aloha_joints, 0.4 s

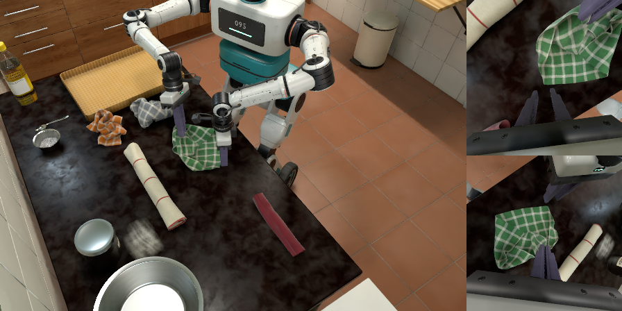R joints 90 21 -86 90 -96 75 -37, 525 6 876, 21 26 -94, 93 25 27, 2. L joints 107 31 -119 90 106 -72 2, 503 173 822, 0 0 -100, -77 -64 0, 32. Torso joints 275. Base. Camera 1216 708 1897, -53 -37 -77, -57 82 0
[1.874, 0.546, -2.069, 1.572, 1.845, -1.250, 0.036, 0.25, 1.567, 0.368, -1.501, 1.577, -1.681, 1.315, -0.638, 0.02, 0.275, 0.000, 0.000, 0.000]

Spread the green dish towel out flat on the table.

[1.821, 0.477, -2.054, 1.541, 1.812, -1.217, -0.001, 0.25, 1.568, 0.367, -1.501, 1.578, -1.681, 1.315, -0.636, 0.00, 0.275, 0.000, 0.000, 0.000]
